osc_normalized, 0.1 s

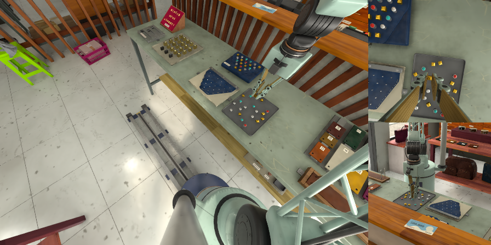R 617 134 934, 0 0 -100, -33 -94 0, 13. Camera 33 243 1457, 38 24 -89, 52 -85 0

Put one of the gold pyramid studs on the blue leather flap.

[0.032, 0.127, 0.024, 0.000, 0.000, 0.000, 1.00]
